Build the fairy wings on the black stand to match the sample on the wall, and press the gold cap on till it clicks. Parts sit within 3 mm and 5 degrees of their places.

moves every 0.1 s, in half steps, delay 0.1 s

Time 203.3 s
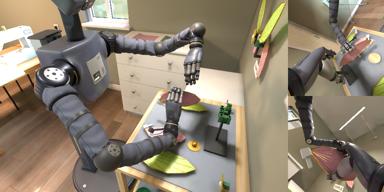C537 R536628416551501586480403513086t516495624i521597625m504595625r487597622l473591609e462617329 L553601425523594475559507580096t515509624i521399626m504396625r488398622l473401605e520597509

R537472428525530510500 L498528571503494505500t500503499r500495499
R541472417527534510500 L492542556506490509500l499497498
R542474415529536509500r500498500l499502499 L487550545507488511500
R543478417532536510500e477520498 L485554537509488510500
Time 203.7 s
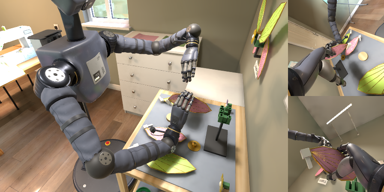C537 R546621395573488567489401494087t515494624i521597625m504595625r487597622l472591609e455622326 L551611439519596481553507585096t515512623i521398625m504394625r488393622l472399604e515602520

R543480419532536510500 L484556533509486510500i500496499
R540484422532536510500 L485556531507486513500
R537490427532536510500 L485556531507486513500
R535494435531536509500 L484556533509486512500
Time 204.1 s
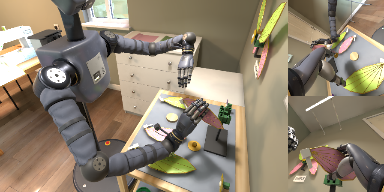C537 R555618380587482545493403476087t515494624i521597625m504595625r487597622l472590609e451627327 L547622446512598487544506590096t515512623i521395624m504394625r488393622l472399604e509606527

R530498441533536508500 L484558533509486510500
R524500450533534508500e497528530 L486558533507488511500
R520502458534534510500e502528532 L486556533507488511500
R516502467534536510500 L487550528507488511500
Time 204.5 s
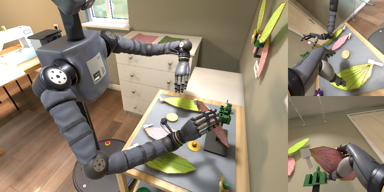C537 R561618367597481517490411455087t515494624i521597625m504595625r487597622l472590609e450633333 L544635453505600494534504594096t515512623i521394624m504394625r488393622l472399604e503609534

R514504474533536508500 L488544524506488509500
R511502479531534509500 L490534519506492507500
R508502482531534509500 L493522512503496505500
R507502486533534508500 L497510505
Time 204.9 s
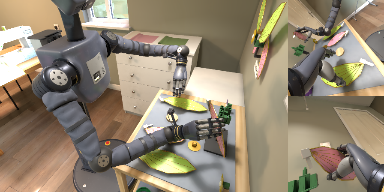C537 R563619360598487487482423438087t515494624i521597625m504595625r487597622l472590609e452639344 L542642457500600498528502596096t515512623i521394624m504394625r488393622l472399604e500611537

R507502488533534508500
R512502491531532507500e534504561
R518502491526528506500 L500500500
R530504490520522505500
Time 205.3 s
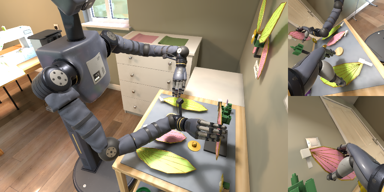C537 R567620356592499461468439427087t515494624i521597625m504595625r487597622l472590609e458641357 L541643458500600498528502596096t515512623i521394624m504394625r488393622l472399604e500611537

R539510492514514505500 L500500500
R538514494
R530518496
R517516496
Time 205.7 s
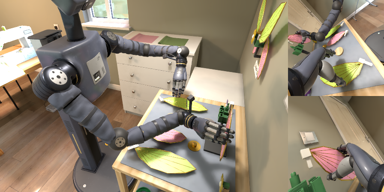C537 R574623355590502457466441427087t515494624i521597625m504595625r487597622l472590609e465637365 L542643458500600498528502596096t515512623i521394624m504394625r488393622l472398604e500611537

R506512499
R500508500
hold
hold
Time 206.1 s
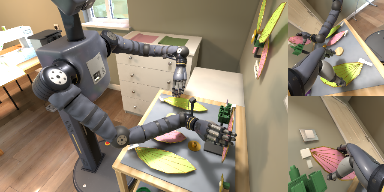C537 R574625355590502457466441426087t515494624i521597625m504595625r487597622l472591609e466637365 L542643458500600498528502596096t515512623i521394624m504394625r488393622l472398604e500611537

Rt501511501i501494501r500496501l500503499
hold
hold
Rt500510502r500498500l500499500
hold
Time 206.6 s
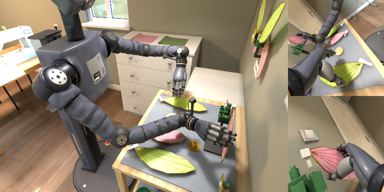C537 R574625355590502457466441426086t516495624i522597625m504594625r487597622l473593608e466637365 L542643458500600498528502596096t515512623i521394624m504394625r488393622l472398604e500611537

hold
hold
hold
hold
hold
hold
hold
hold
hold
hold
hold
hold
hold
hold
Rt499510501i499494501r501497500
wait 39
Ri501494501r499497501
hold
hold
hold
